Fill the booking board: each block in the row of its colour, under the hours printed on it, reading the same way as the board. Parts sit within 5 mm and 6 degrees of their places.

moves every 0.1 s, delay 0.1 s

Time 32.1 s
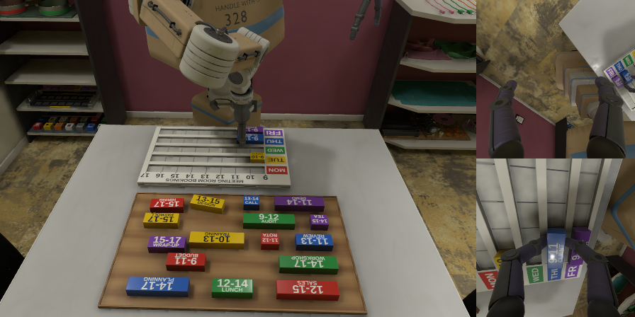C538 R502654470503598518502482598024t500481645i500520646e484566411 L591590519500600500434500425126t500575646i500426647e596510572

Rt500519492i500471487
Rt500506498i500490497
Rt500499500i500501500
Rt500497500i500503500
Rt500495500i500504500
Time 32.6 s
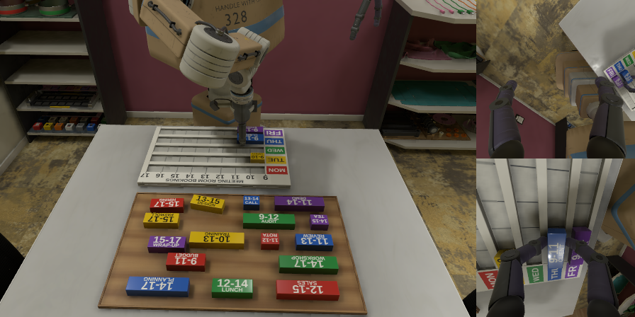C538 R502653470503598517502483598028t500479645i500524647e484566411 L591590519500600500434500425126t500575646i500426647e596510572

Rt500493501i500504500
Rt500492501
Rt500492501i500501500
R499498501t500493501
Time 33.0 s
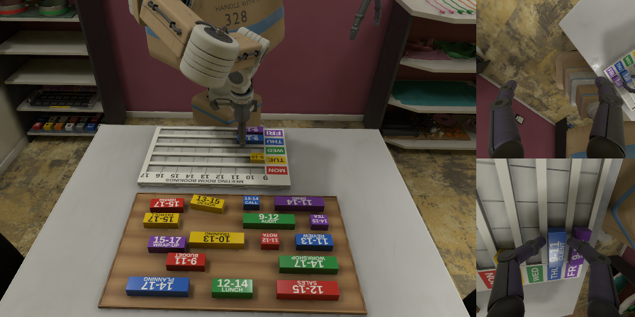C538 R502653470503598517502483598039t500471646i500526647e484566411 L591590519500600500434500425126t500575646i500426647e596510572

R499489500t500497501
R499481497t500502500
R504486490499500500500
R510494480498500501500
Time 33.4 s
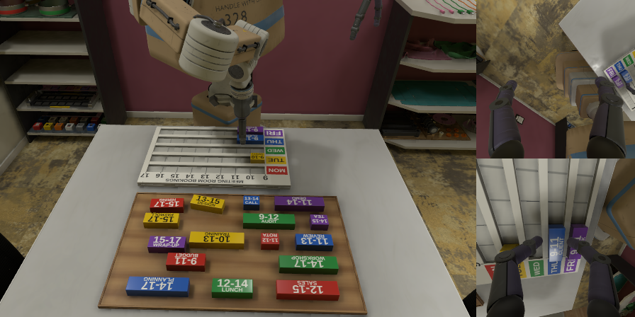C538 R502648468503599517502483599039t500471646i500527647e483561410 L591590519500600500434500425126t500575646i500426647e596510572

R516495469498500501500e487486492
R520494460497500500500
R523495454496499500500
R525498451495499501500
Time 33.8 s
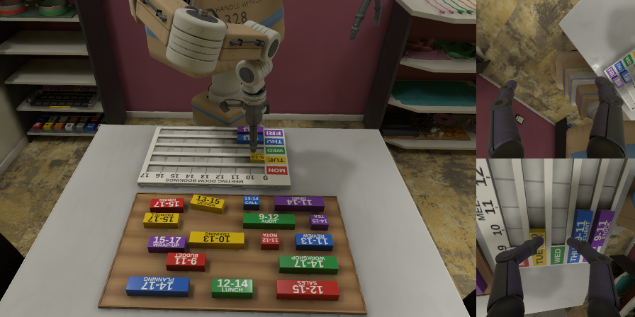C538 R512647451502599513501487599038t500472646i500527647e478556407 L591590518500600500434500425126t500575646i500426647e595510572

R525499450495500501500
R525499449495500500500
R526499448495500500500
R526499449495500500500e514493507
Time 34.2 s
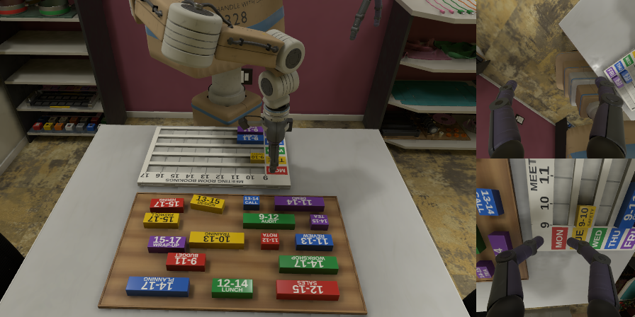C538 R523647429501600507501493600038t500472646i500527647e478554407 L591590518500600500434500425126t500575646i500426647e595510572

R524501452495500500500
R522504458495499500500
R517506467496499500500
R513505475497500500500
